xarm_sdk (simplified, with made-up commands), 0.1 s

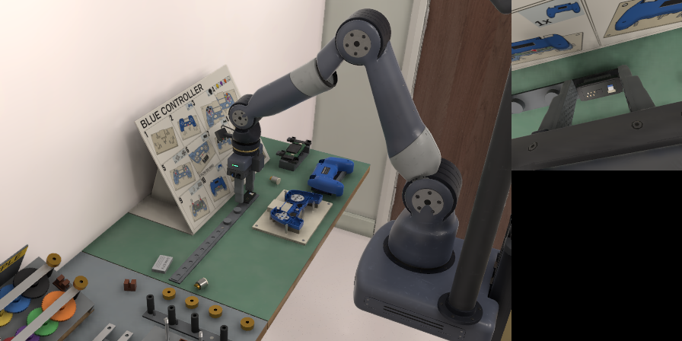R 507 20 25, -1 0 -100, 3 -100 0, 51. Base. Camera -60 1180 858, 36 -78 -51, -90 -44 4
arm.set_servo_cartesian([506.9, 20.4, 25.1, -179.8, 0.3, 1.5])
arm.set_gripper_position(392)
base.move(0.0, 0.0, 0.0)

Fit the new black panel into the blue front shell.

arm.set_servo_cartesian([506.7, 20.9, 32.5, -179.8, 0.3, 1.5])
arm.set_gripper_position(346)
base.move(-0.1, 0.2, 0.0)
